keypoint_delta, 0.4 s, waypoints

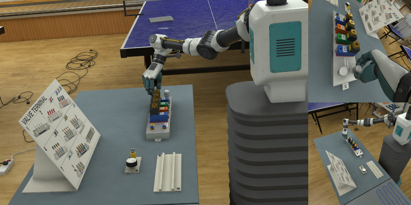R -57 724 1991, -1 100 0, -62 -1 -78, 20, tips 15 29 125, 24 64 126, 6 63 126, -10 40 66, -22 39 60. Base. Camera 795, -3 36 93, 100 9 0

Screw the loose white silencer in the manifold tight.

R500501500490499487512500515t502524491i497485495m499490495r500500495l501500497 B500499500
